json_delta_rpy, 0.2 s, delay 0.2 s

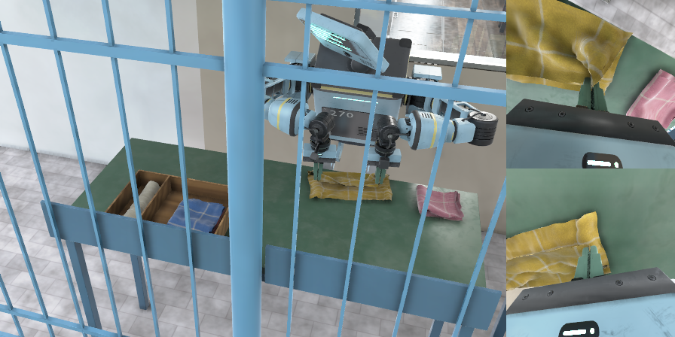R 492 -78 61, 0 0 -100, 17 -99 0, 2. L 453 134 60, 0 0 -100, -17 99 0, 3. Base. Camera 2028 120 1170, -79 -22 -58, -27 96 0

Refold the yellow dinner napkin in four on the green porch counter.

{"right": {"grip": 0.00}, "left": {"grip": 0.04}}
